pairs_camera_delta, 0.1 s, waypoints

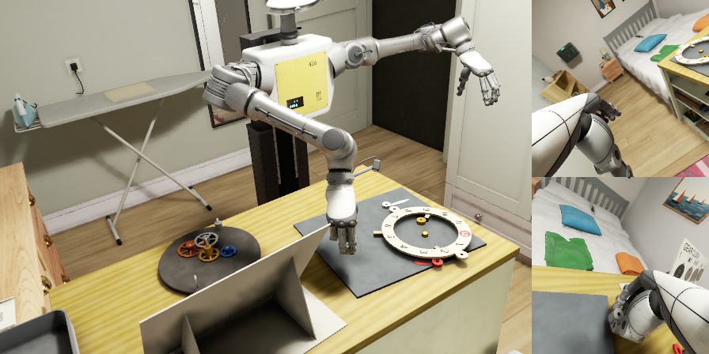R 197 163 1060, 12 87 47, -19 49 -85, 12, tips 16 35 134, 26 65 136, 6 62 135, -11 45 61. L 695 -269 1483, 11 87 48, -48 -37 79, 104, tips 9 10 133, 25 -112 135, 7 -113 135, -11 -113 131. Base. Camera 762, -11 -87 -48

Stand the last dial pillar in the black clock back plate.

R: position x=-73 y=-30 z=+15 rotation rx=-0.3 ry=-1.0 rz=+0.0 grip=-12 thumb thumb_x=+1 thumb_y=+16 thumb_z=-5 index index_x=-2 index_y=-9 index_z=-3 middle middle_x=+0 middle_y=-6 middle_z=-3 ring ring_x=+0 ring_y=+2 ring_z=-1 | L: position x=-1 y=+0 z=+0 rotation rx=+0.0 ry=+0.0 rz=-0.1 | base forward=+0 left=+0 turn_left=+0.0
